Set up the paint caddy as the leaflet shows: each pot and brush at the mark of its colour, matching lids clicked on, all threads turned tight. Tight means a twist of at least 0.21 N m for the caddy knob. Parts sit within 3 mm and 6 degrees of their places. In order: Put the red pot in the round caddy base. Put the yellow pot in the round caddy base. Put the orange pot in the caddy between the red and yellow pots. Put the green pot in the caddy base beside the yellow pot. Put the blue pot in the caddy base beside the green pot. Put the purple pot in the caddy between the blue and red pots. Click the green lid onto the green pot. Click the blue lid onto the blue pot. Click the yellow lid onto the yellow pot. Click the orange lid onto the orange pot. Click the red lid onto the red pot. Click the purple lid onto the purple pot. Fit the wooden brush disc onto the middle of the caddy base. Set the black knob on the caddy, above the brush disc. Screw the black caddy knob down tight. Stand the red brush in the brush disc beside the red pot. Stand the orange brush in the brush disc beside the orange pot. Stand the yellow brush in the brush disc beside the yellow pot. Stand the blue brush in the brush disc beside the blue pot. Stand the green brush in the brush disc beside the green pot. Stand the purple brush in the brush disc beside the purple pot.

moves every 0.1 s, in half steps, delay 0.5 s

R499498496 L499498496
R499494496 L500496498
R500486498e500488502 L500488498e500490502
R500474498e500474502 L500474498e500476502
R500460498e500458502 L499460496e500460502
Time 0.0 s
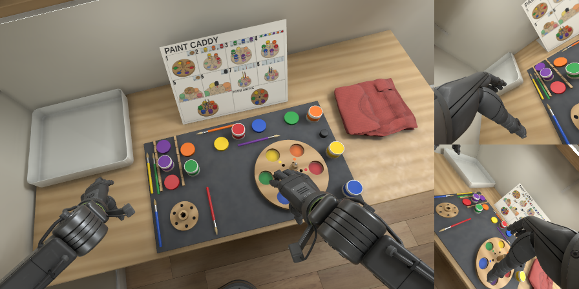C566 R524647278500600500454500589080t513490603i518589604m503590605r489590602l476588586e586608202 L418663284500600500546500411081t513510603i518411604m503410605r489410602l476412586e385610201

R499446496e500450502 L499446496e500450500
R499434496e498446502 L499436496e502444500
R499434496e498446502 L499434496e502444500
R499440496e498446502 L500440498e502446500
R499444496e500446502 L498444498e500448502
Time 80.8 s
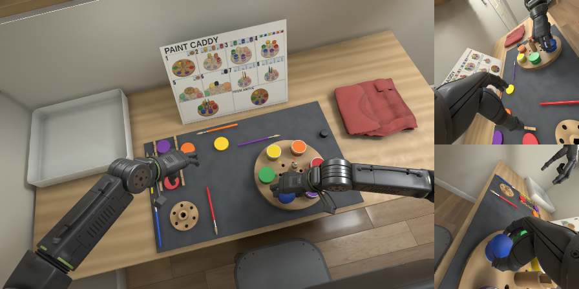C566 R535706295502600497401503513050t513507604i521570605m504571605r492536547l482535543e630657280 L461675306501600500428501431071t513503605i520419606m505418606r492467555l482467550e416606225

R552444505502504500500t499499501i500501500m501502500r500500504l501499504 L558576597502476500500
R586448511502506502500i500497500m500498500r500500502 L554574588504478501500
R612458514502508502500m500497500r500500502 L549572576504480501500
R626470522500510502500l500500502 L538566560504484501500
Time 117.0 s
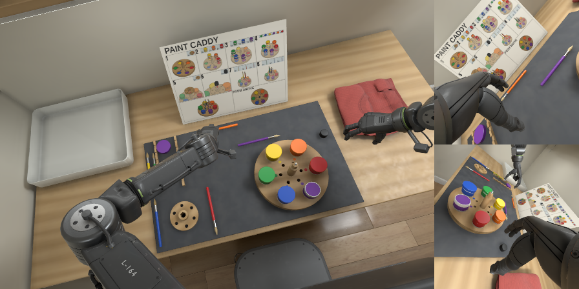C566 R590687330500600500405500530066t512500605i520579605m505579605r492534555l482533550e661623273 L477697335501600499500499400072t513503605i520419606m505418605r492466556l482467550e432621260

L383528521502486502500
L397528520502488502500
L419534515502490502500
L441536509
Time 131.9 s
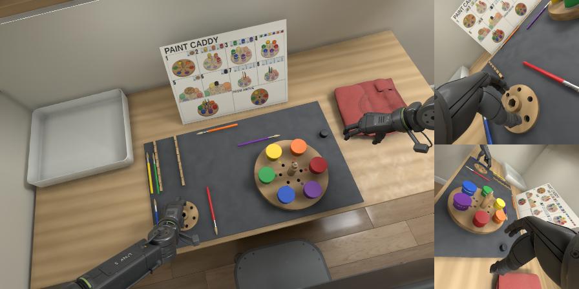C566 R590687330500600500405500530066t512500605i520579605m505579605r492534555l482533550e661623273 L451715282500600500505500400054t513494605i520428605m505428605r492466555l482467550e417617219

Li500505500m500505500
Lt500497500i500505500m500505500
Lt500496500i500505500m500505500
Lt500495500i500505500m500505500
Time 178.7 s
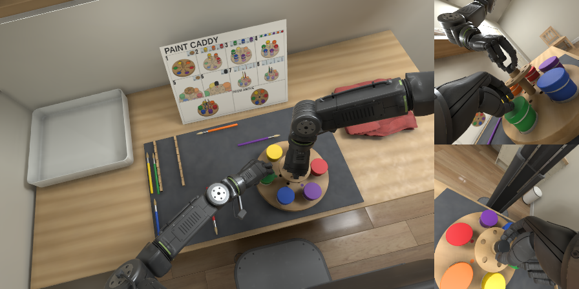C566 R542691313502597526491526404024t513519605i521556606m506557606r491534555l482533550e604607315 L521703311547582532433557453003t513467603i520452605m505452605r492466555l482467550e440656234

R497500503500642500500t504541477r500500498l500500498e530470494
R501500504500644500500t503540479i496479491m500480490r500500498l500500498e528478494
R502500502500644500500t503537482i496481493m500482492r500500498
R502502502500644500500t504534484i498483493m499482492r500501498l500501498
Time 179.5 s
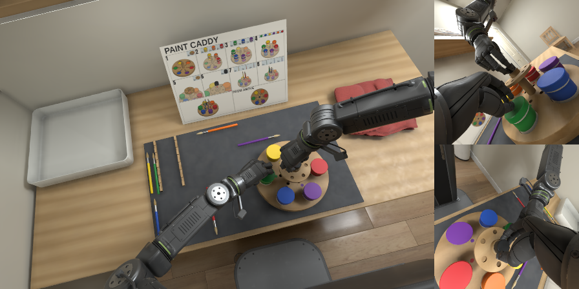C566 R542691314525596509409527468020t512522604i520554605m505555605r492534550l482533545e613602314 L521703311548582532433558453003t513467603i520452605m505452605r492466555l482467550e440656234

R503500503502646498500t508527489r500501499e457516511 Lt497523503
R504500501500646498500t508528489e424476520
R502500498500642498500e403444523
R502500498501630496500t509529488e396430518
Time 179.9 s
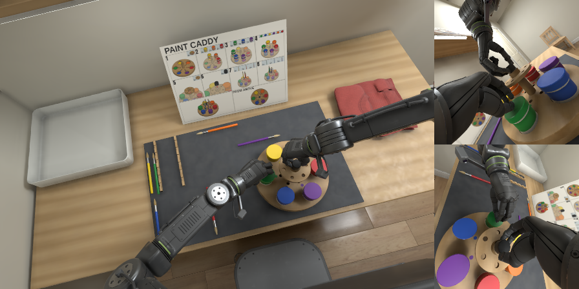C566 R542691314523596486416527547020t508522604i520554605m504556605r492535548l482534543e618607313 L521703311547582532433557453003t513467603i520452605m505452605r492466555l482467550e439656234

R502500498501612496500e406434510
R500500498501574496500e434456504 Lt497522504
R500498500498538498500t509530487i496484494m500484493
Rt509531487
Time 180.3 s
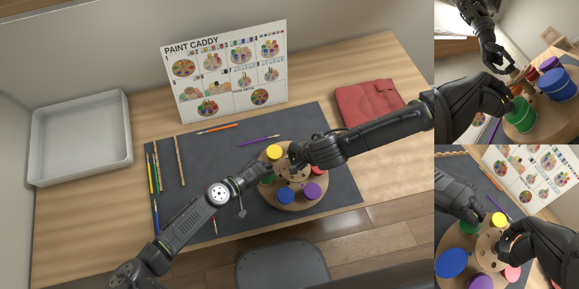C566 R542691314504596474482527595020t509522604i521554605m504555605r492536547l482535543e613610314 L521703311547582532433557453004t513468603i520452605m505452605r492466555l482467550e439656234

Lt498523503
Ri498483494
Rt508532486m500484493
R496500501500498500500t504517495i499491497m500492497 Lt498524503
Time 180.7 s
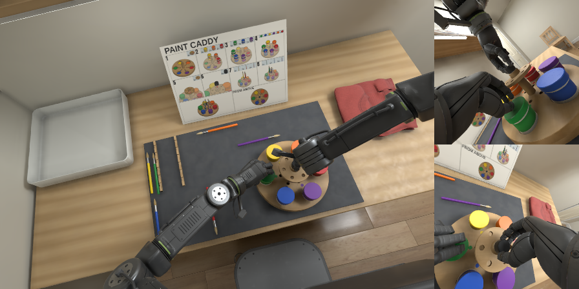C566 R542691314487597477545526585020t510522604i521554605m504555605r492536547l482535543e598600316 L521703311547582532433557453003t513467603i520452605m505452605r492466555l482467550e439656235

Rt499500500i499500500m501500500
R498500502500496500500t500499500i499501500m500501500
Rt501499500i500501500m500502500 Lt497525502
R498502500498478500500t501499500i500502500m500502500
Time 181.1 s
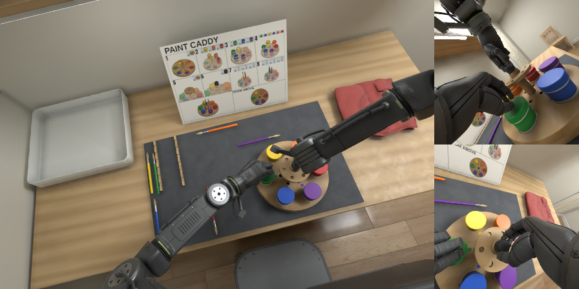C566 R542691314486596477550526582020t511522604i519555605m504555605r492536547l482535543e597599316 L521703311547582532433557453003t513467604i520452605m505452605r492466555l482467550e439656234

R498500500500450500500t501498500i500503500m500503500e504484499
R498500500500416500500t501492500i500508500m500509500r500500502l500500502 Lt497525503
R496500499500386500500t501493500m501510500r500499503l500499502e554508498
R496500499500368500500t501496500m501505500r500498506l500498505e577530495 Lt497526503
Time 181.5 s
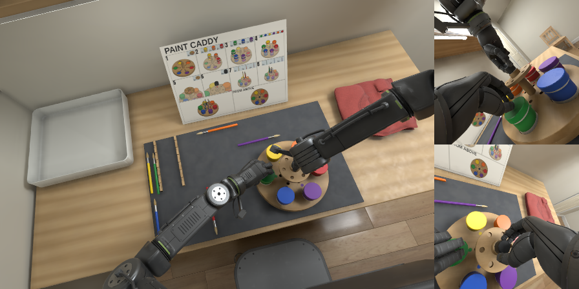C566 R542691314487597478550526583024t510520604i519557605m504556606r492536547l482535543e596599316 L521703311547582532433557453003t513467604i520452605m505452605r492466555l482467550e439656235

R497500497500360500500i501502500l500499503e588538491
R498500498500356502500r500500503e576524488
R499500496500356502500r500500502l501500501e558512488 Lt497525503
R498498498502356502500e539504490
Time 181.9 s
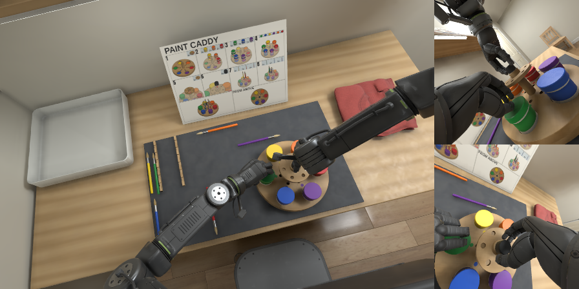C566 R542691314495596474520526594035t511515604i519562606m504563606r492536548l482535544e597597316 L521703311548582532433557453003t513467603i520452605m505452605r492466555l482467550e439656234

R499498496502356502500r500500502l500500501e522492495 Lt497524503
R499498496500356502500l500500501e494480501
R498498498500358502500l500500501e489498502 Lt497523504
R498498498499360504500l500500501
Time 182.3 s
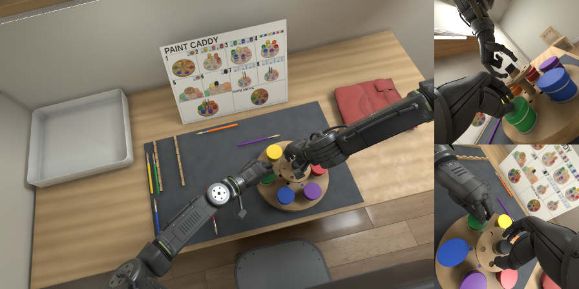C566 R542691314516596478445528578040t512512604i520565605m505566606r492534553l482533547e610602315 L521703311547582532433557453004t513468603i520452605m505452605r492466555l482467550e440656234

R501498496497360503500l500500501 Lt498522504
R503498495498358502500
R503500495498354502500
R503500495498360502500e457528507 Lt497524503
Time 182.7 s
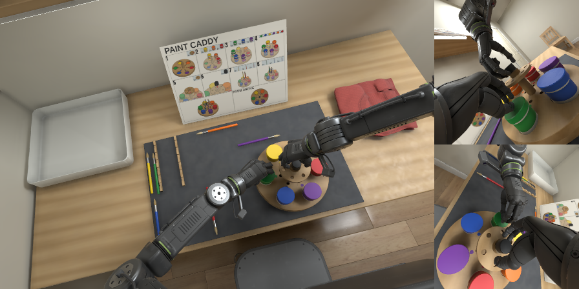C566 R542691313528596498404528509040t512513604i520566605m505566606r492534555l482533549e614601314 L521703311547582532433557453004t513468603i520452605m505452605r492466555l482467550e440656234

R505500497498374502500
R504498499498402500500 Lt497525502
R502500500500442500500
hold
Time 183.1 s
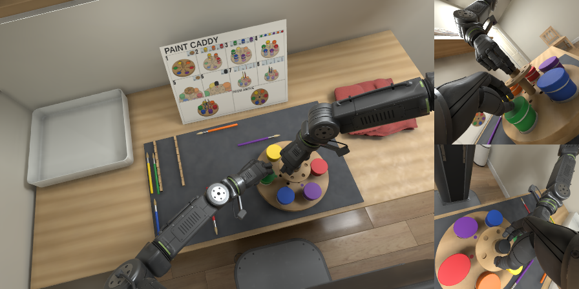C566 R542691314520596519429527435040t512513604i520566605m505566606r492534556l482533550e612605314 L521703311547582532433557453003t513467604i520452605m505452605r492466555l482467550e439656234

Lt497525503
hold
Lt497525503
Rt501502500i500497500m500497500
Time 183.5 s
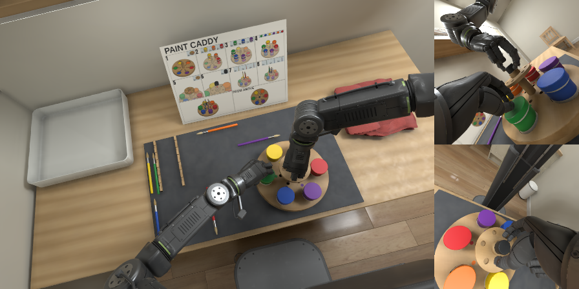C566 R542691313503597526487526404040t512513604i520566605m505566606r492534556l482533550e606609315 L521703311548582532433557453003t513467603i520452605m505452605r492466555l482467550e439656234

Rt501508500i500492500m500491500
R502500498500502500500t500512500i500488500m500487500
Rt500511500i500491500m500492500
R500500500500504500500t500501500i500494500m500499499 Lt497524504
R500500500t501514496i499493498m500491496r500500499 Lt497523504
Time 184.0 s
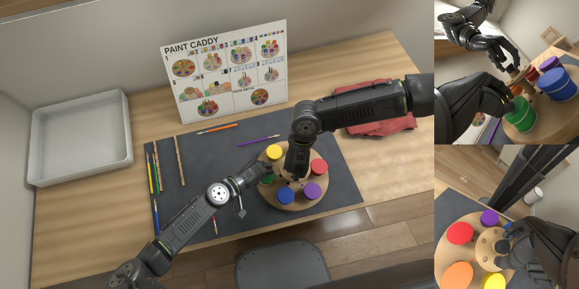C566 R542691314501597526493526404040t512513604i520565605m505566606r492534556l482533550e605609315 L521703311548582532433557453004t513468603i520452605m505452605r492466555l482467550e440656234

R500500500500508500500t504531487i497485494m499483492r500500497l500500498
R500500500500530500500t504536483i497482492m499481491l501500498e506496499
R498498500500560500500t504533485i497484494m500482492
R496498501500594500500r500500498l501501498
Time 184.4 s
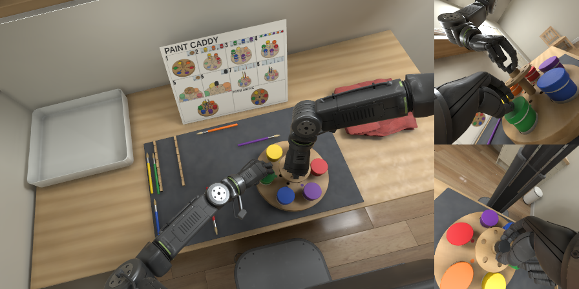C566 R542691313502597526492526404024t512520605i521556606m505557606r492534556l482533550e605609315 L521703311548582532433557453004t513468603i520452605m505452605r492466555l482467550e440656234

R495498503500620500500t503530487i498486495m500483493r500500498l500500498e538484494
R495500503500636500500t503531486r500500498l500500498 Lt497524503
R497500505502642500500t503533485i497485494m498482492r500500498l500500498e530462496 Lt497525502
R497500505500644500500t503534484i496484494m498481491r500500498e528472496
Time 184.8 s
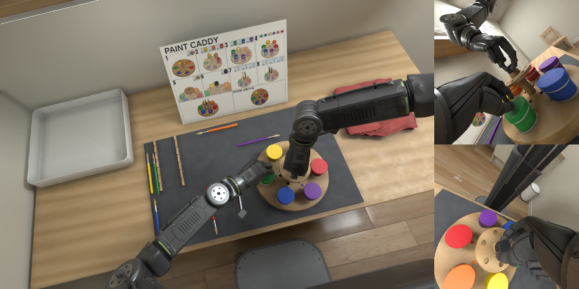C566 R542691313505597526482526405020t513522604i520554605m504556605r492534553l482533548e606609315 L521703311547582532433557453003t513467604i520452605m505452605r492466555l482467550e440656234

R499500506500644500500e535504489
R499500506500644500500t503533484r500501498l500501498e533520491
R500500508502646500500 Lt497525503
R502498509502646500500
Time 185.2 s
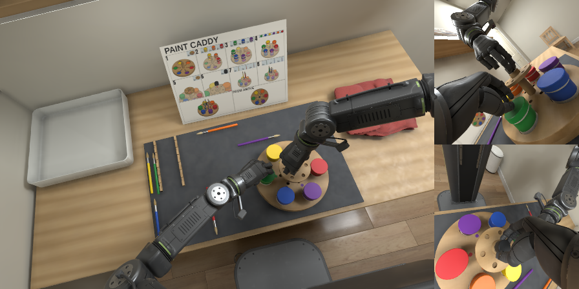C566 R542691313521596517425527440020t513522604i521554605m506556605r492534551l482533546e611606314 L521703311547582532433557453003t513467604i520452605m505452605r492466555l482467550e440656234

R503498507502646500500t502534484i499482493m502481491r499501499e503548495
R505498507502646500500e479536502 Lt498525504
R505500505500646500500e463520508 Lt498524504
R505500503500646500500t502532485i496485494e434484518 Lt498523504
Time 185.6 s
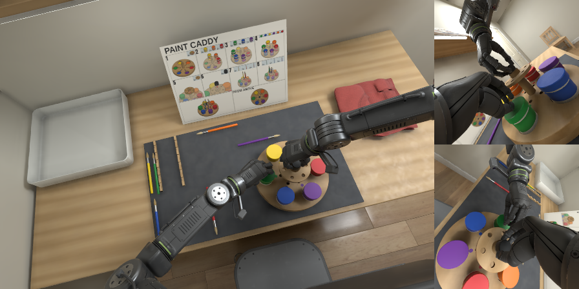C566 R542691313527596495405527516020t513522604i519554605m502556605r492535548l482534544e617605313 L521703311548582532433558453004t513468603i520452605m505452605r492466555l482467550e440656234

R506498501500644498500t501531486i496486495m500482492e413450524
R506498499500632498500e399428523
R506498499498614498500e403424513
R506498499498578498500t503530487i497487495 Lt497524503
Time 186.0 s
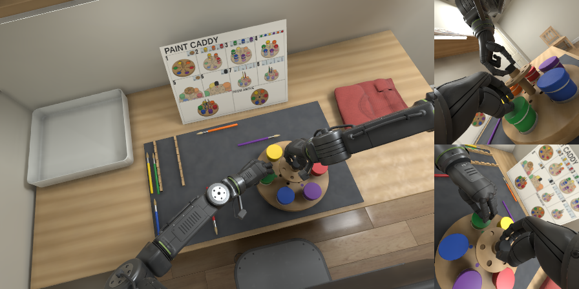C566 R542691314513596477451526583020t513522604i522553605m504556605r491536547l482535543e618613312 L521703311548582532433557453004t513468603i520452605m505452605r492466555l482467550e440656234

hold
Rt502527489i497488495m502484493r500501499 Lt497525503
R502498498500504500500t501522492i498490497m502486495l500501500
Ri498491497m501487495 Lt496526503
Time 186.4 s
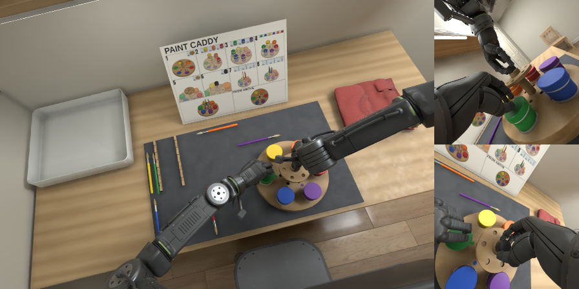C566 R542691314492596475527526593020t512522604i521553605m503556605r491536547l482535543e606607315 L521703311548582532433558453003t513467604i520452605m505452605r492466555l482467550e440656234

hold
Ri498490496
Rt500513496i499494498m500492497 Lt496526502
R502500500498498502500t500501500i500499500m500499500 Lt496527502
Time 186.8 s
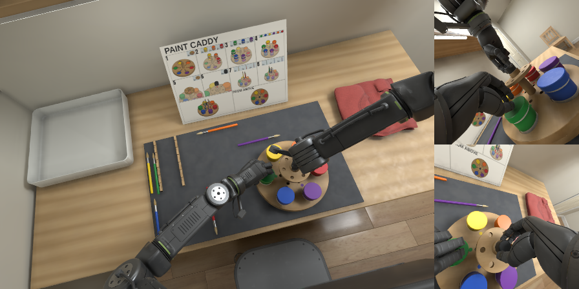C566 R542691314487597477550526583020t512522604i520554605m505556605r491536547l482535543e598601316 L521703311548582532433558453003t513467604i520452605m505452605r492466555l482467550e439656234

Rt500499500i500501500m500501500e498492500
R502500500500496500500t500499500i500502500m500502500
R500500500500482500500t500499500i500502500m500502500
R498500500500454500500t500498500i500503500m500503500
R498500500500422500500t500493500i500508500m500507500r500500501l500498502 Lt497525503
R496500499500390500500i499508500r500498505l500499503e544494497
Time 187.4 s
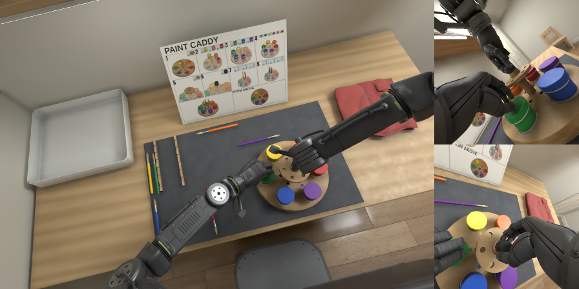C566 R542691314487597478550526583022t512521604i521555605m505557606r491536547l482536543e598601316 L521703311548582532433557453004t513468603i520452605m505452605r492466555l482467550e440656234

R496500499500370500500t500496500r500499504l500499503e567514494 Lt497524504
R497498497500360502500r500498505e576522490
R497498497500356502500i500501500r500499504l501498503e576524488 Lt498523504
R499500496500356502500r500499504e558514488 Lt498524503
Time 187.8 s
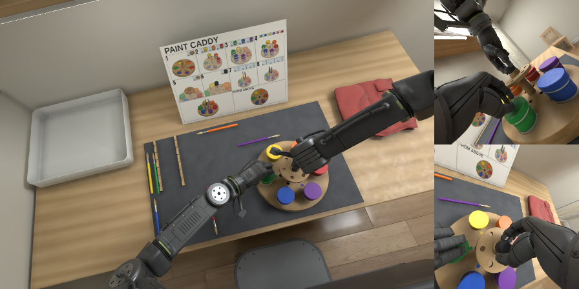C566 R542691314489597476541526587027t512518604i521557605m505560606r491536547l482536543e598600316 L521703311548582532433558453004t513468603i520452605m505452605r492466555l482467550e440656234

R498500498500356502500r500500502l501499503e543510489
R498500498500356502500r500500501e526506492
R499498496499356504500e502490498 Lt497525502
R499498496499356504500e489492502
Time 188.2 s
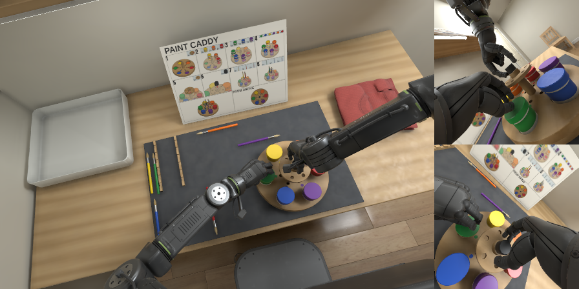C566 R542691314508596474474527593040t512513604i520565605m505566606r491535551l481534546e606601315 L521703311548582532433558453003t513467604i520452605m505452605r492466555l482467550e439656234

R499498496499356504500
R499498496500356502500 Lt497525503
R501498494498354502500
R503500495498354502500
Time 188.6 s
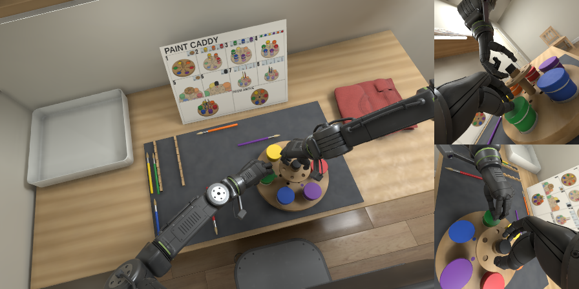C566 R542691314526596489413528541040t512512604i520565605m505566606r492534555l482532549e615602314 L521703311547582532433557453003t513467604i520452605m505452605r492466555l482467550e439656234

R505500495498360502500e464524506
R505500497498374502500 Lt498524503
R502498498498402500500
R500498500500442500500 Lt498523504
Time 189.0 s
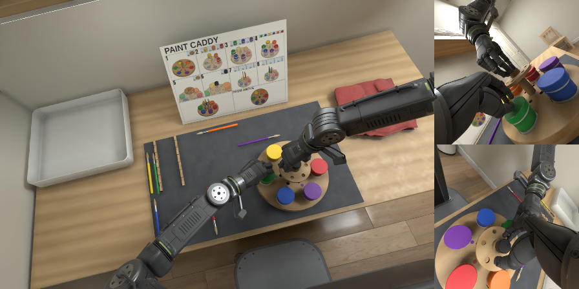C566 R542691314526596509408528471040t512512604i520565605m505566606r492534555l482532550e613603314 L521703311547582532433557453004t513468603i520452605m505452605r492466555l482467550e440656234

R500500500500474500500
Lt498523504
hold
hold
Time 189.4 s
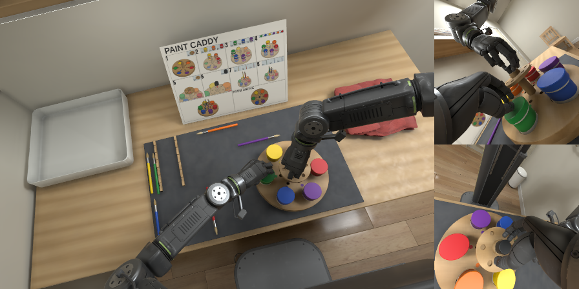C566 R542691314508596525468526409040t512512604i520565605m505566606r492534555l482532550e607608315 L521703311547582532433557453004t513468603i520452605m505452605r492466555l482467550e439656234

R502500498500502500500t500503500i500498500m501497500
Rt500508500i500492500m501491500
R502500500500504500500t500512500i500488500m500487500 Lt498524503
Rt500511500i500489500m500494499
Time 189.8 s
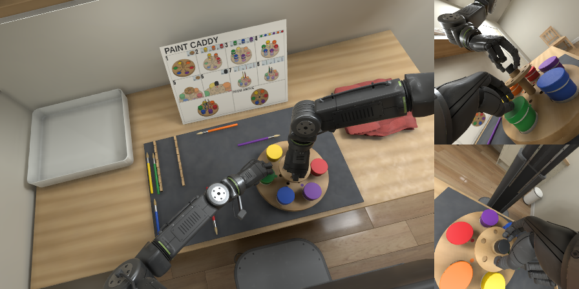C566 R542691314501597526493526404040t512512604i520565605m505566606r492534555l482532550e605609315 L521703311547582532433557453003t513467603i520452605m505452605r492466555l482467550e439656234

R500500500500504500500t500499500i500495500m500496499 Lt497525503
R500500500500508500500t501508498i499496499m500493498
R500500500500526500500t503526490i498488495m499485494r500500498l500501499e506494499
R500500502500550500500t505541479i497480491m499479489l500500498
R498500502500578500500t506543476i497479491m499477488r500500497
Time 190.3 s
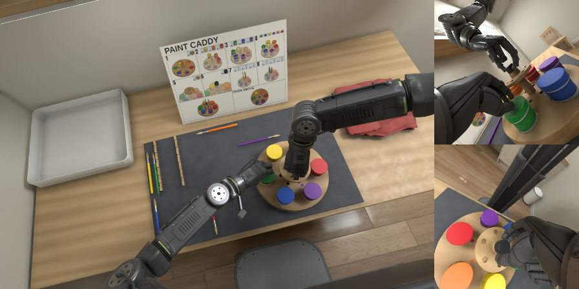C566 R542691313502597526492526404026t512519605i520558605m506558606r492534555l482532550e605609315 L521703311547582532433557453003t513467603i520452605m505452605r492466555l482467550e439656234

R496500501500598500500i496478491m500476488l501500498e534484495
R496498501500610500500r500500498l501501498 Lt497525503
R498498502500614498500t507540478m502478489r500500498
R500500502500616498500t505538480i501479492m500479490r500500498l500500498
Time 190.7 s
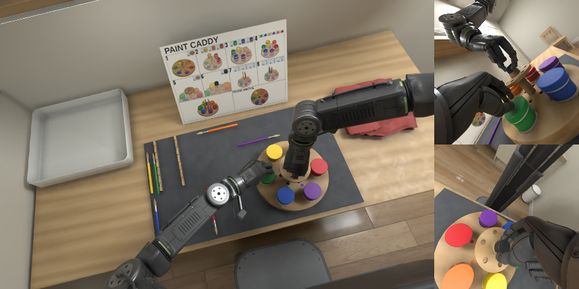C566 R542691313503597526486526404022t512521604i520555605m506556606r492534555l482533549e605608315 L521703311548582532433557453003t513467603i520452605m505452605r492466555l482467550e439656234

R500500502500616498500t503536482i502480493m501481491r500500498l500500498e521480497
R502500502500616500500t502534484i501481493m500482491r500500498 Lt497526503
R502500500500616500500t504532487i498485495m496483492r500501498l500501499
R503500503500616498500t508528489i497489496m495484493l500501499
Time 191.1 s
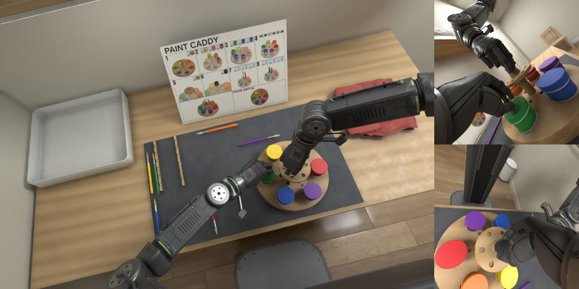C566 R542691314514597522447526419020t512522604i517555605m503555605r492534552l483533547e610606315 L521703311548582532433557453003t513467603i520452605m505452605r492466555l482467550e440656234

R501500504500618498500t510525491i497490497m497485494
R501500504500618498500t510524492r500501499l500501499
R502500502502618498500t509526491i498488496m500484494
R503500503502618498500t508528489i498486495m499484493
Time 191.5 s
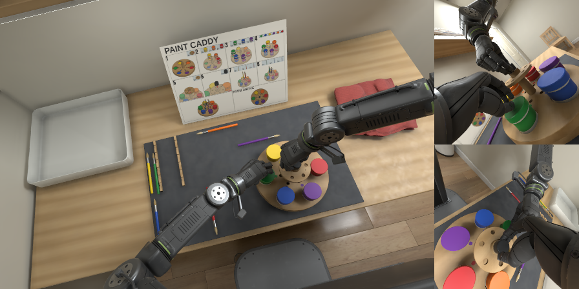C566 R541691314525597505406526480020t508522604i521553605m509556606r492534549l482533544e614603314 L521703311548582532433558453003t513467603i520452605m505452605r492466555l482467550e439656234

R504500501502618498500t507529489r499501499e481536502 Lt497526503
R502500500500616498500e465516509
R502500500500616498500t507530488m500484493e443488516
R502500498498616498500t507531487i498486495e426462520
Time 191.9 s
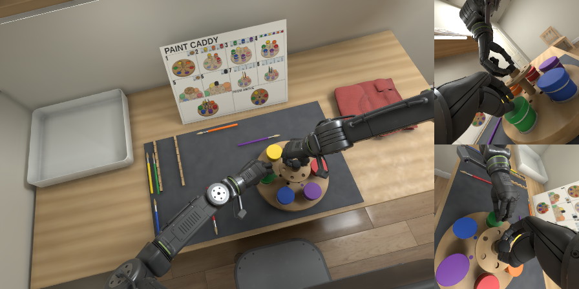C566 R542691314523596487414527544020t510522604i520554605m505556606r492535548l482535543e618607313 L521703311548582532433557453003t513467603i520452605m505452605r492466555l482467550e439656234

R502500498498614498500e420450519
R502500498498606498500i498485495e416444516 Lt497526502
R500498498500590498500e422446509
R500498498500560498500
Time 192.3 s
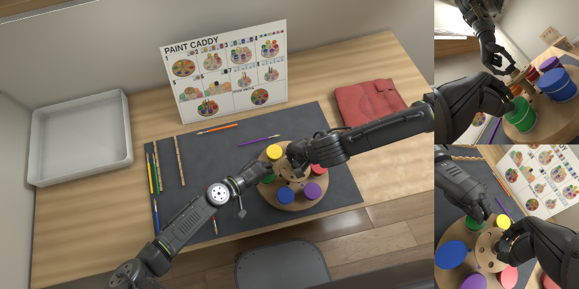C566 R542691314510597476463526589020t511521604i520554605m504555606r491536547l482535543e616613312 L521703311547582532433557453003t513467603i520452605m505452605r492466555l482467550e439656234

R498498500
Lt498525503
Rt508530488i497486495 Lt498524504
Lt498523504
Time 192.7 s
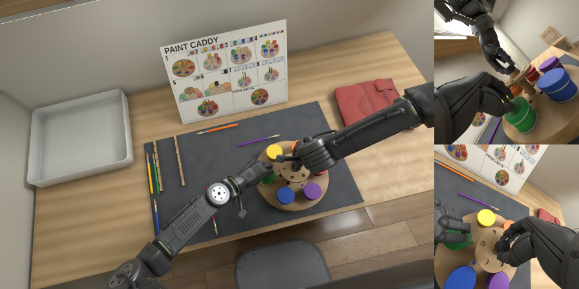C566 R542691314492596474526527593020t511521604i521554605m505555606r491536547l482535543e605606315 L521703311547582532433557453004t513468603i520452605m505452605r492466555l482467550e440656234

Rt508529488i497487495
Rt504515496i498493498m500492497e492490500 Lt498523503
R496500501498498500500t499500500i501500500m501500500 Le504508501
R496500501498484500500t500499500i501500500m500501500e490482500
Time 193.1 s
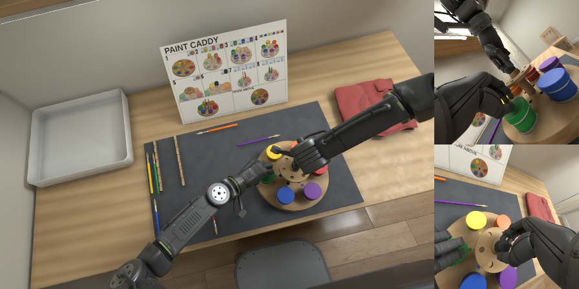C566 R542691314486597478550526583020t511521604i521554605m505555606r491536547l482535543e598602316 L521703311547582532433557453004t513468603i520452605m505452605r492466555l482467550e440656234

R496500501500462500500t500499500i501501500m500502500
R496498499500434500500t501498500i500502500m500502500
R496500499500412500500t501498500i500503500m500502500 Lt498524503
R498498500500404500500t501493500i499508500m500508500r500499503l500499502e548506496
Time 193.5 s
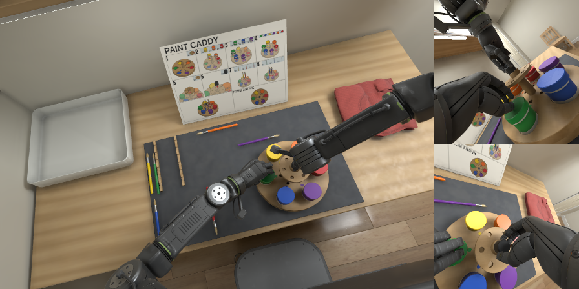C566 R542691314486597478550526583021t511521604i520554605m505555606r491536547l482535543e598602316 L521703311547582532433557453004t513468603i520452605m505452605r492466555l482467550e440656234

R498500500500408500500t501494500i499508500m500510499l501498503e554522496
R500500498500430500500t501496500i499506500m500506499r501498504l500498504e552530495
R500498500500460500500t501499500r500499504
Rm500499500r500499504
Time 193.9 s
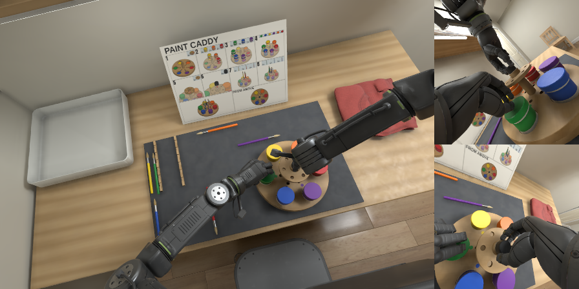C566 R542691314491597475534526590025t510519605i521556605m505558606r491536547l482535543e598599316 L521703311547582532433557453003t513467603i520452605m505452605r492466555l482467550e440656234

R500500500r500500504l501500501
Rr500500502l501500501
Rl501500501 Lt498523503
Rt500503500i500497500m501497500l500500502
